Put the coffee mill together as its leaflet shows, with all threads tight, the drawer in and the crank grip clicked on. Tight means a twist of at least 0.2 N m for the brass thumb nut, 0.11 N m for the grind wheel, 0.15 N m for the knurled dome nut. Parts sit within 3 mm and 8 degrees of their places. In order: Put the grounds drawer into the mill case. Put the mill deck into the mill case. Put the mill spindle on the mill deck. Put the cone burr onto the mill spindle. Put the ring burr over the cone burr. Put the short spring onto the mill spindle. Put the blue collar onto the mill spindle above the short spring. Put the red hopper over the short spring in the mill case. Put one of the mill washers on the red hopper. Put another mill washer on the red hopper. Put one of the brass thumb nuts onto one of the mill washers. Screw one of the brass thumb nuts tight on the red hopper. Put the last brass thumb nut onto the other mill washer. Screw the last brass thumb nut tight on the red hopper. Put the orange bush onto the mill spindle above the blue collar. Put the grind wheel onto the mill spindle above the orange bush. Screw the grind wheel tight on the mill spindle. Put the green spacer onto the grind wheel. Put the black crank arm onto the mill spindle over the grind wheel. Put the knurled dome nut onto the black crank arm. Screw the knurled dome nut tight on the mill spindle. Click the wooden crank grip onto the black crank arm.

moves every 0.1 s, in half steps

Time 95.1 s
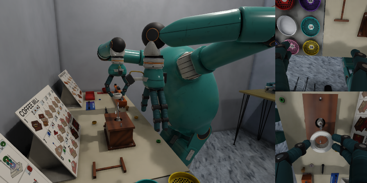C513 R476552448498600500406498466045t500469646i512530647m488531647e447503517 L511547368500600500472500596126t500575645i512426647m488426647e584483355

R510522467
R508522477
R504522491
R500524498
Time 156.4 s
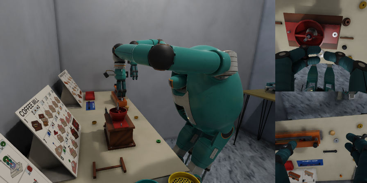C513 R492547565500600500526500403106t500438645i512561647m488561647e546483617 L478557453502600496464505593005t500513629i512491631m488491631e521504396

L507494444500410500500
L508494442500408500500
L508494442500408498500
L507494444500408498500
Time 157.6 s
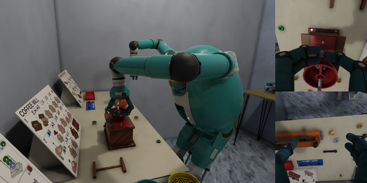C513 R492547565500600500526500403106t500438645i512561647m488561647e546483617 L482574426506600502404506472004t500513629i512491631m488491631e534511374

L500534500
L500514500
hold
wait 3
L498500501
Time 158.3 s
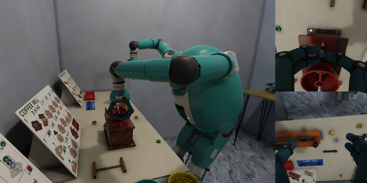C513 R492547565500600500526500403106t500438645i512561647m488561647e546483617 L482577426505600502404506472004t500513629i512491631m488491631e534513374

hold
hold
hold
L500512490498500501500
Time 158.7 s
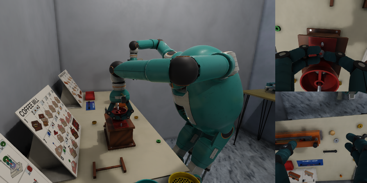C513 R492547565500600500526500403106t500438645i512561647m488561647e546483617 L482577426505600502404506472004t500513629i512491631m488491631e534513375

L500524482
L501526486498500501500
L501520494
L502518499
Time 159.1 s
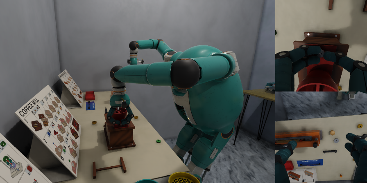C513 R492547565500600500526500403106t500438645i512561647m488561647e546483617 L482582424504600501404504472004t500513629i512491631m488491631e535515374

L500516500
hold
L500502500
L500500500
hold
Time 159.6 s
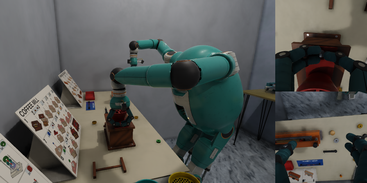C513 R492547565500600500526500403106t500438645i512561647m488561647e546483617 L482584424504600501404504472004t500513629i512492631m488491631e535516374

R501502496500498500500t500505500i500496500m500497500
R504516476500494500500t500513500i500488500m500489500 Lt500500499i500499499m500499499
R506534450500490500500m500489500 L500498500t500506500i500492500m500492500
R508552424500486498500t500508500i500489500m500489500 Lt500510501i500487500m500488500
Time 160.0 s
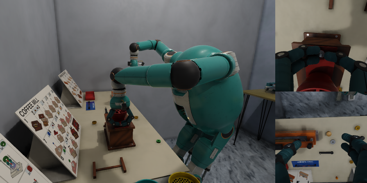C513 R493552558500600500531500405085t500449645i512550647m488551647e542484616 L482583424504600501404504472011t500516629i512488630m488487630e535516374

R511564406499482498500t500504500i500488500m500489500 L500492500i500487500m500487500
R512570398498482500500t500504500i500488500m500489500 L503472497t500505500m500493500
R513570396498482500500t500506500i500488500m500488500 L513448491i500497500
R515568395496480499500t500508500i500488500m500488500e385558439 L544438472
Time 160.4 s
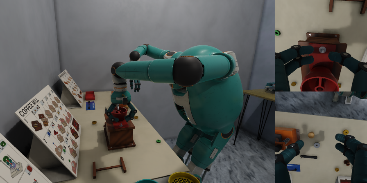C513 R496567536502600499544499410065t500455645i512536647m488538647e518494609 L484576422504600501404504472028t500523629i512478630m488478630e536513372

R515570397496480499500t500508500i500495500m500490500e392562426 L575442452500500502500
R515568397498480500500t500510500i500495500m500495500 L593446440
R515572397498480500500i500499500m500499500 L600454436500500500500
R509570414498484500500t500504499i500494499m500495499 L598450435
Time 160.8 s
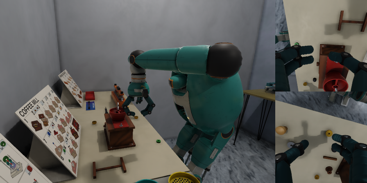C513 R499583513502600498557497418049t500465645i512531647m488531647e496509591 L504564409502600500404502472028t500523629i512478630m488478630e555504359

R509572436498488500500t500503500i500498500m500498500 L600454436500500500500
R507562465t500503500i500498500m500497500 L600452436
R503548488t500510499i500494499m500494499 L600452436500500500500
R500526500500500500500t500501500i500499500m500499500 L597454439500500500500
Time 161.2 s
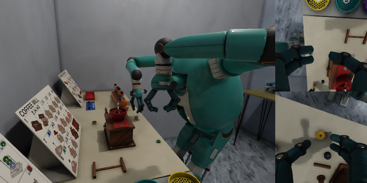C513 R500595507503600498560497420037t500471645i512526646m488526646e490520581 L526554395500600500404500472028t500523629i512478630m488478630e582495351

R500508502t500500501i500502500m500502500 L590458444500500500500
Rt500498501 L568468457500500500500
L544478470
L520488484
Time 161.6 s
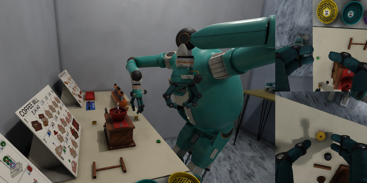C513 R500595507503600498560497420042t500469646i512529646m488528646e490521581 L539547387500600500404500472028t500523629i512478630m488478630e606487353

L505496495
hold
hold
R498524500
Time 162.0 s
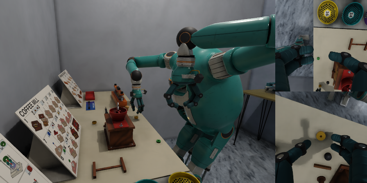C513 R500596507503600498560497420042t500469646i512529646m488529646e490521581 L539547387500600500404500472028t500523629i512478630m488478630e607486354

R498548500500498500500
R500550502 L500500500
R500540502
R500524500
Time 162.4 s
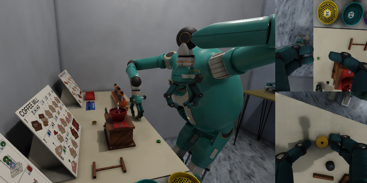C513 R500606507503600498561497421042t500469646i512529646m488529646e491527580 L539547387500600500404500472028t500523629i512478630m488478630e607486354

hold
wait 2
Rt500505500i500495500m500495500
hold
Rt500506500m500495500
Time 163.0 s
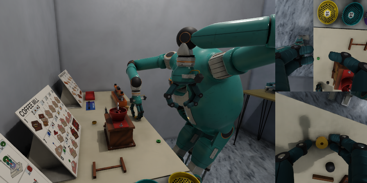C513 R500606507503600498561497421036t500473646i512526646m488525646e491527580 L539547387500600500404500472028t500523629i512478630m488478630e607486354

Rt500505500i500496500m500495500
Rt500505500i500496500m500495500
Rt500505500i500496500m500495500
Rt500505500i500496500m500495500
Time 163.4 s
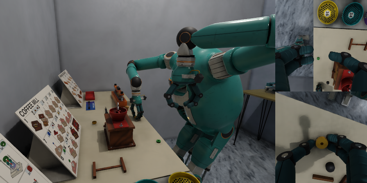C513 R500606507503600498561497421024t500479646i512522646m488520646e491527580 L539547387500600500404500472028t500523629i512478630m488478630e607486354

Rt500505500i500496500m500495500
Rt500503500i500496500m500495500
Rt500500499i500496501m500500499
Rt500500499i500496500m500501499
